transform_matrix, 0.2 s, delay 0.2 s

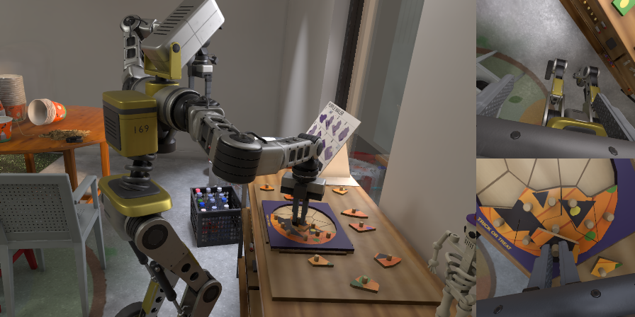R 231 -444 78, 0 -1 -100, 50 -86 1, 11. L 287 184 310, 0 0 -100, 0 -100 0, 110. Base. Camera -435 -988 549, 59 73 -34, 79 -61 6
right matrix: 0.863 0.505 0.002 0.231 0.505 -0.863 -0.008 -0.444 -0.002 0.008 -1.000 0.078; gripper: 0.011
left matrix: 1.000 -0.001 -0.001 0.287 -0.001 -1.000 0.000 0.184 -0.001 0.000 -1.000 0.310; gripper: 0.110
base: 0.000 0.000 0.000

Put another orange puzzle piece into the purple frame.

right matrix: 0.262 0.965 0.002 0.269 0.965 -0.262 0.004 -0.362 0.004 0.001 -1.000 0.078; gripper: 0.000
